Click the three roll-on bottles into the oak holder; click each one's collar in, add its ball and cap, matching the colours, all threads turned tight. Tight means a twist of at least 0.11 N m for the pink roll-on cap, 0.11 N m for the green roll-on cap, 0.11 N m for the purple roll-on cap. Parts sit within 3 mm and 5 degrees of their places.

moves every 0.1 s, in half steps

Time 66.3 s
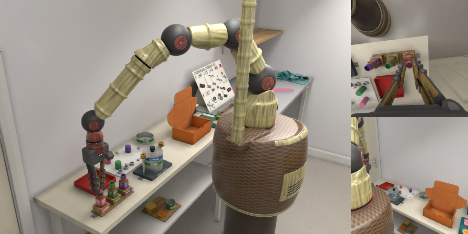C523 R431699531500600500439500421020e508560554

hold
hold
R504498502
R506500504
R506502506
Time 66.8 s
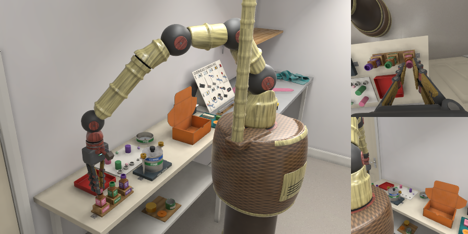C523 R431699531500600500439500420020e508560554

R504504504
R502506500
R504508500
R504508500
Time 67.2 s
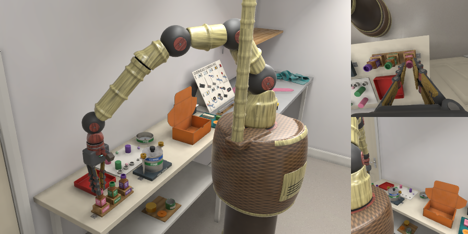C523 R431701532500600500439500420020e507561554

R504508500
R504508500
R504508500
R506514500
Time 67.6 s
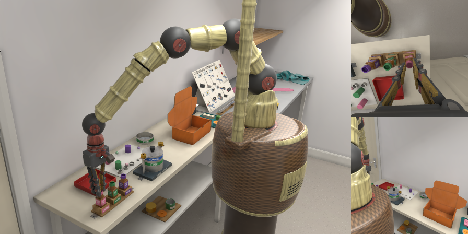C523 R431702532500600500439500420020e507562554

R506518502
R506520502
R506520502
hold
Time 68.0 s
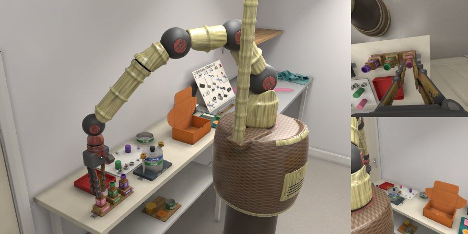C523 R431703532500600500439500421020e506563554

hold
R506510502
R506502502500500500514
R506500502
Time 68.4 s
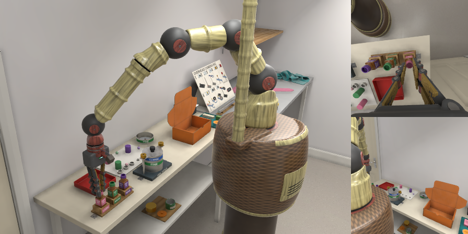C523 R431703532501600500439500421020e506563554

hold
hold
hold
hold
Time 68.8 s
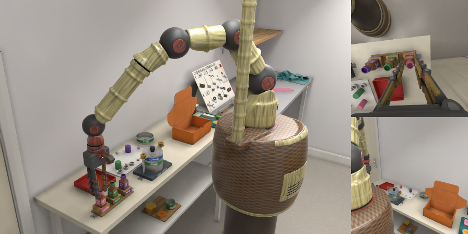C523 R431703532501600500439500421034e506563554

R504490500
R504468500
R506446508498502504500
R510440544487508516500
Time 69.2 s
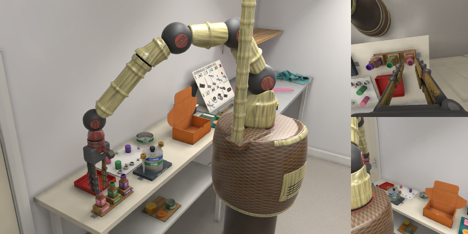C523 R432697533498600499439498421034e509558555

R519452581473516527497
R524468601467518529500
R522480599469518527500e539470581
R519492595473518527500
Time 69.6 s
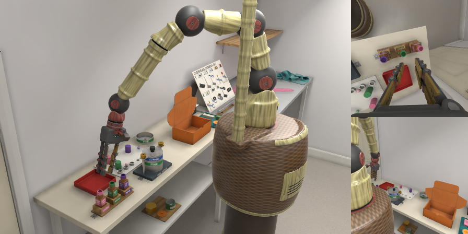C523 R436691553476595478433468433034e520546571

R520494603473520525500
R526494615475520523500
R528490625479520519500
R531494627485522515500e544522562
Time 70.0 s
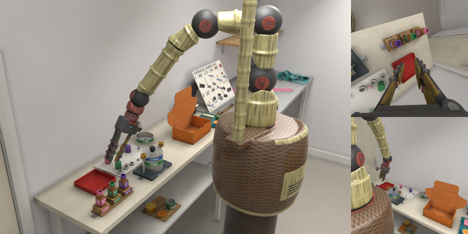C523 R441690576459585468431448450031e536551586

R526496625492522508500e524506553
R526500623498524502500
R526500623502524498500
R530504623504522496500
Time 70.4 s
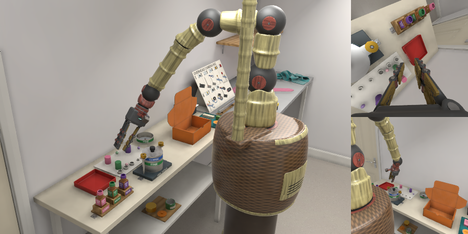C523 R446690602452583473425445463031e542552597

R530506625506522490500
R530516625505522482500
R528526623507522472500
R528534619511520466500
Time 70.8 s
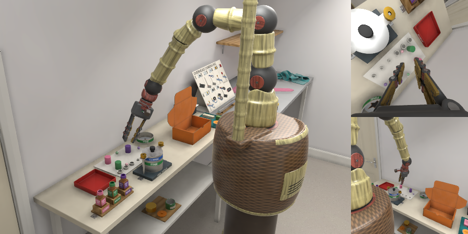C523 R452694628461590482413457474031e537549608

R526538609513518462500
R524538599515518459500
R526542599516518455500
R526546601518518455500
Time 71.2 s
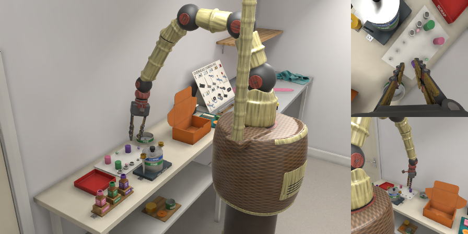C523 R457703649487599493402486483031e523550620

R521550579515514465500
R514548548511510480500
R509532516508504490500
R502512502
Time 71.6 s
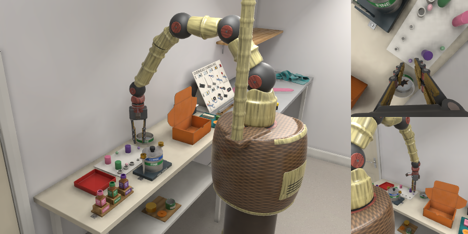C523 R459712658501600499401500489031e515559625

R500498498
hold
hold
hold
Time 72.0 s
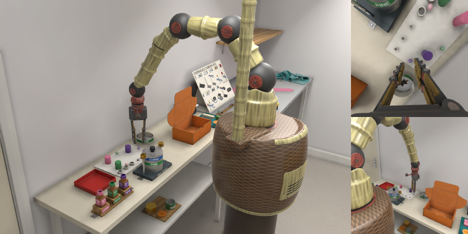C523 R459712658501600500401501488031e514559625

hold
R502496500
hold
hold
R502520500500500502500
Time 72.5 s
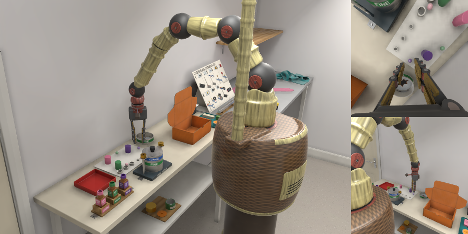C523 R459712658500600500401500488031e514559625

R500542498
R502550498
R500536498
R502518500
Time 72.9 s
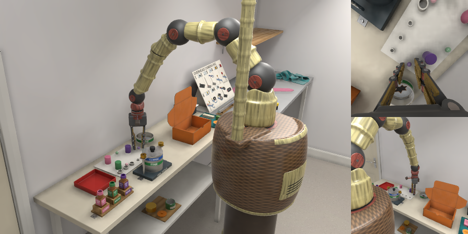C523 R458722658500600500401500488031e512566626

hold
R504496500
R504496498500500502469
hold
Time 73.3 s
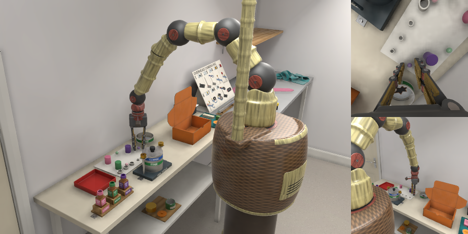C523 R459722658499600500401499488031e512567627

hold
hold
hold
hold
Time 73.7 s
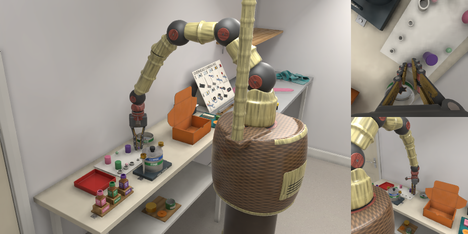C523 R458722658499600500401499488014e512567627

hold
hold
hold
hold
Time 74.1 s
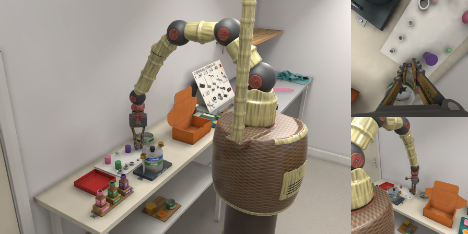C523 R458722658499600500401499488013e512567627

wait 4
R504494500
hold
hold
hold
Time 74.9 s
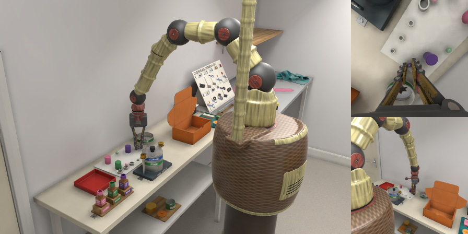C523 R459722658499600500401499488013e512566627

hold
R502468500
R502438494498498502500
R499408472495494516500
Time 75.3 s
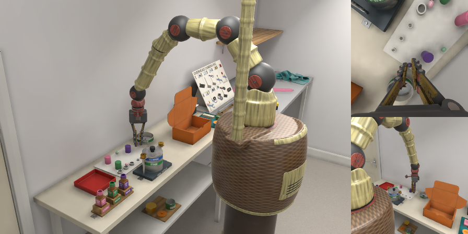C523 R458714657498600500401498487013e514562626

R500402444489490528500
R498410430489488536500
R495428426487486536500
R493444426487486538500
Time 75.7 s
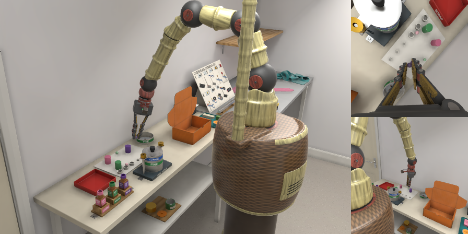C523 R457698643474596492406473480013e526546619

R491446418489484538500e563484460
R493448404489482538500
R494454386491480532500e548494450
R494462376493478524500e530492449
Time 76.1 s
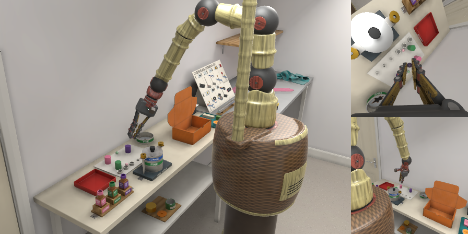C523 R455688622453586482419450471013e540543608

R491476368496476514500
R491490364496474504500
R491496366502474494500
R495500368509474486500
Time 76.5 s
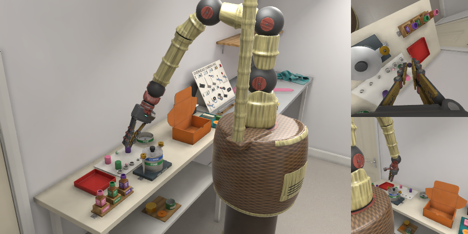C523 R453687595456586475425450457013e540540597

R498502384515478479500
R499502408519482475500
R497502428519486475500e426476451
R498502434519488475500
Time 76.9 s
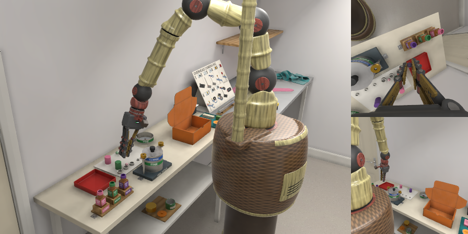C523 R451688577475595483424470442013e526533586

R500506434519488475500
R504516434521488471500
R500520434521488469500
R498526450519490475500
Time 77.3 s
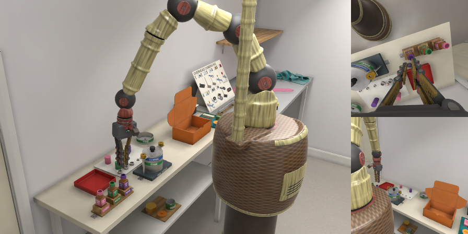C523 R451692563496600496426494433013e513534573

R501538470511494486500
R506538488
R504518498500498500500
hold
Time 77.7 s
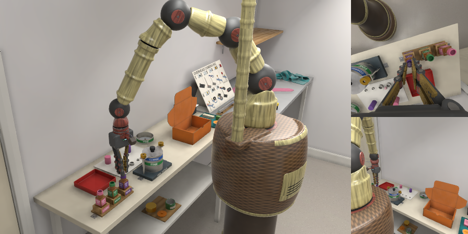C523 R451698561500600500427500431013e508540568

R502494500500500500500
hold
hold
R500500498
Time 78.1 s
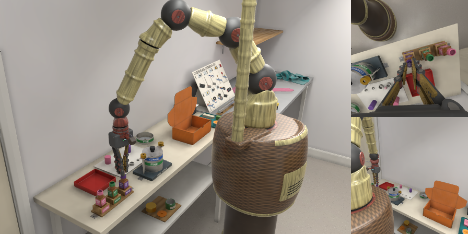C523 R451698561501600500427500432013e507540568

R500502498
R500508500
R502510500
R504508500
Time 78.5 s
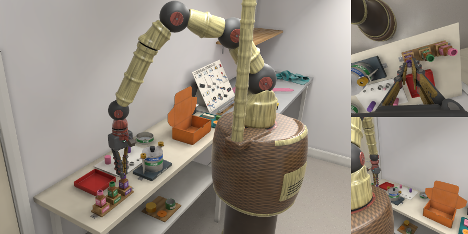C523 R450701561501600500427500432013e506542568

R504500500500500502511
hold
R504496500500500500500
hold
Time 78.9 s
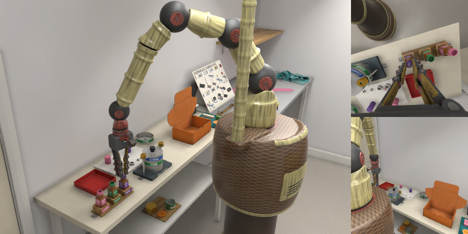C523 R451701561500600500427500432023e506542568

hold
hold
hold
hold
R500472506498500504500
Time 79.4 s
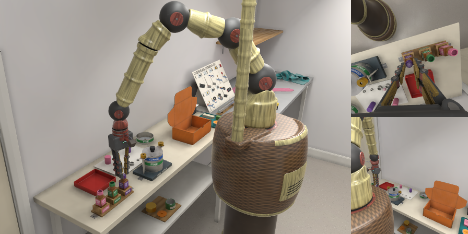C523 R450701561501600500427500432024e506542568

R498450514494500510503
R493456530487500518500
R495484542483500523500
R490502552481498527500
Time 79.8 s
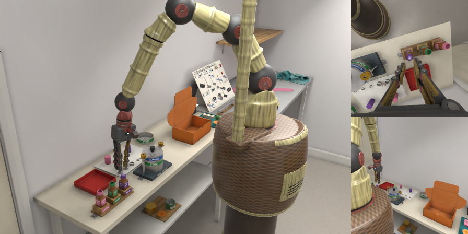C523 R449694566490599492428487432025e512536575

R488504552481498529500
R488504554481500531500
R488504562483500531500
R486504571483498531500
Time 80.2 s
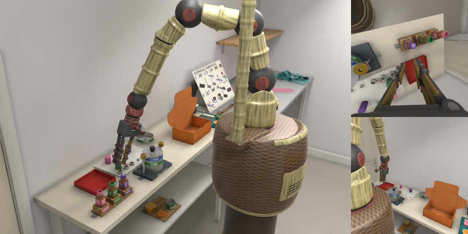C523 R446696577470593479433464435027e523542586

R485506575483498531500
R479512589489500526503
R474516609497500522500
R470516625505500516500
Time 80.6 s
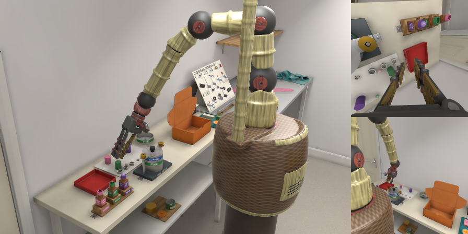C523 R442698596454584472442447438028e532555598

R473518629512502508500
R474514621518502493500
R480514609523500477500
R481512597525500469500
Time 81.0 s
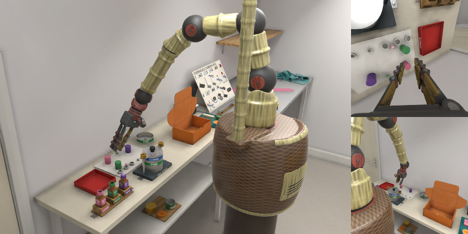C523 R436703621457588480440456433030e525558609

R483510581525500465500
R486508569523500465500e423504519
R490506560523500465500e440526508
R494510558523500465500
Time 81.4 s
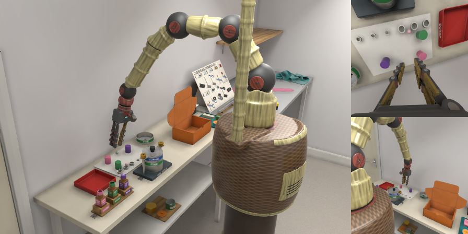C523 R433706636480598494433481428030e511557614

R494522548519502471500
R495534534513502482500
R501526516508500492500
hold
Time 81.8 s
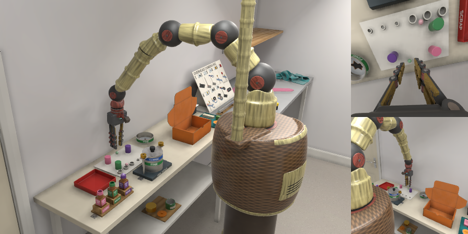C523 R432712644495600502431498427030e504566615

R504494498502500500500
hold
hold
hold
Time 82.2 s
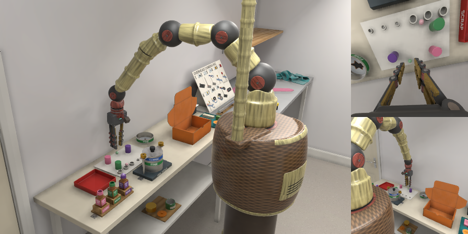C523 R432711644495600503431499427030e504566615

hold
R502496500
R502496498
hold
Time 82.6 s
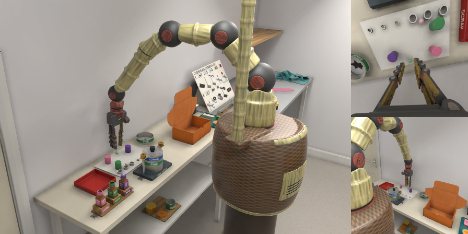C523 R432711644495600503431499427030e504566615

hold
R502498500500498500500
R502502500498486496500
R502508500496476490500
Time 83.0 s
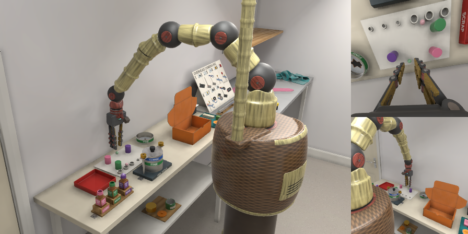C523 R432712644497600502436499423030e503566615

R502526500496478490500
R500542502498486496500
R504544500
R502530500
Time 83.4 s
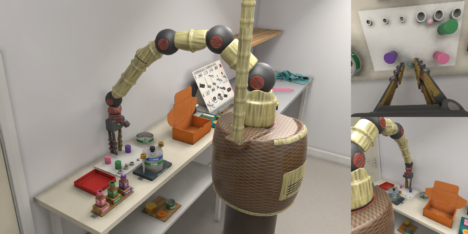C523 R431721644500600500443500418030e500574616

R504512498500500500500
hold
hold
R502496500500500502469
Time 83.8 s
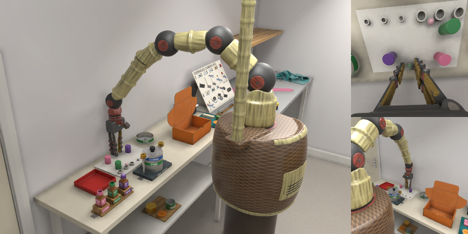C523 R431722644500600500443500418031e499576616

hold
R502496500500500500500
hold
hold
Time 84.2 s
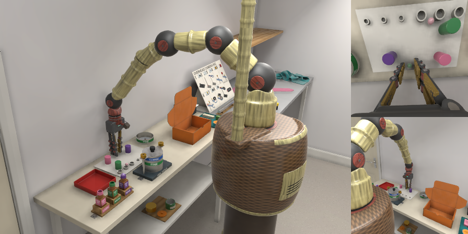C523 R431722644500600500443500418026e499576616

hold
hold
hold
hold
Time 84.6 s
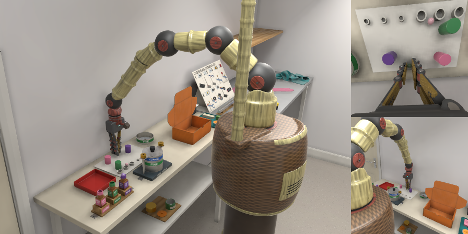C523 R431722644500600500443500418014e499576616

hold
hold
hold
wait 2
R504494500
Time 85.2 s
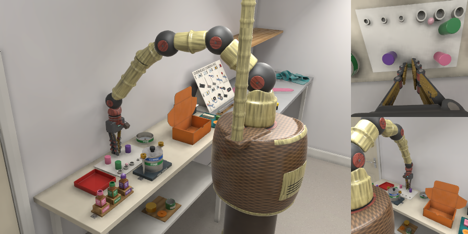C523 R431722644500600500443500418013e499576616

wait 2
R504496500
hold
R504492500
R504470500
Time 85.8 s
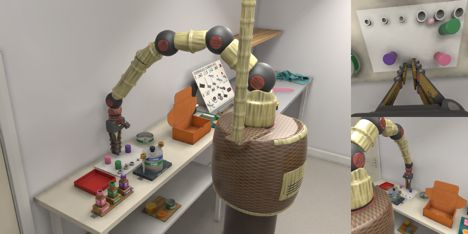C523 R432721644500600500443500418013e500576616

R504444494498498504500
R503426464491494520500
R508426432483488535500
R511444418481486543500
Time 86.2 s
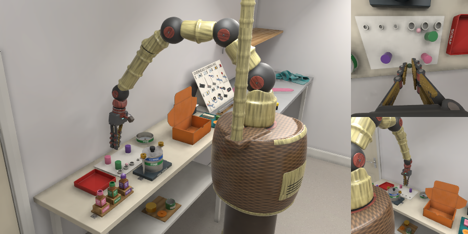C523 R432708635484598493449486415013e506562614

R511466420481488541500
R511482424481488539500
R509480414481484539500
R512476393483482539500
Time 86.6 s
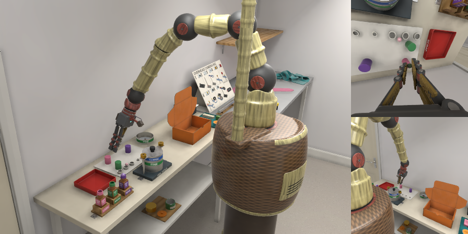C523 R433704618459589479464464414013e519558609

R516472375487480530500
R517470369493480520500
R515470371496478508500
R516474373500478500500
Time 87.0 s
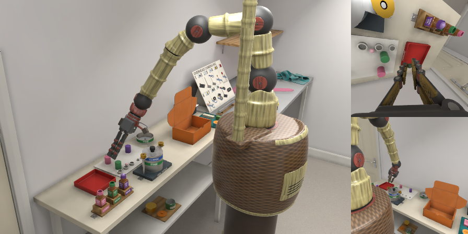C523 R436698592453583470481457412013e530558597

R516474375506478492500e496476442
R518474375513478484500
R516472389521480477500
R515480409525484473500
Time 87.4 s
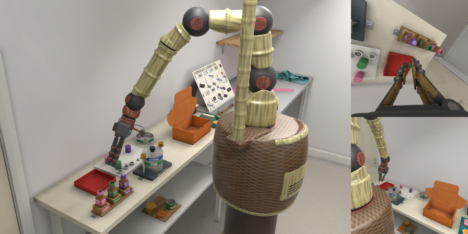C523 R439694568467591474489469405013e527549584

R511482424525486473500
R511486428525488471500
R513494425527488469500
R515500425529488467500
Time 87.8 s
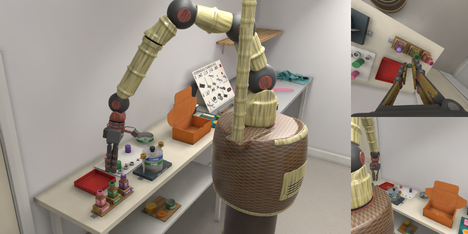C523 R441692553489599490493489401013e513539570

R514512441525490473500
R509530466515494483500
R506536488506498494500
hold
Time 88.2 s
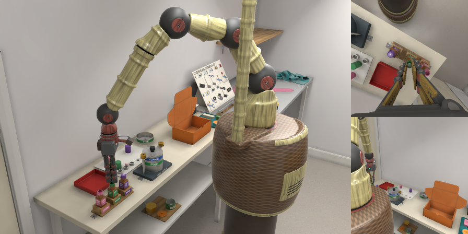C523 R442699546500600500497500400013e507546561

R502500500
R504494500500500500500
hold
hold
